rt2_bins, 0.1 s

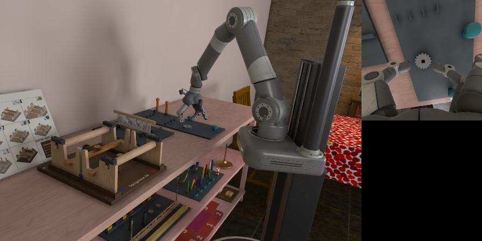R 396 -411 55, 14 -10 -99, -67 -74 -2, 51, tips 0 -38 160, 30 124 157, 0 36 163, -30 124 157. Base. Camera 374 1137 543, 4 -95 -30, -99 -6 9

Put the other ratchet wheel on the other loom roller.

0 128 128 125 127 128 126 169 128 128 128 128 128 128 128 128 128 128 128 128 128 128 128
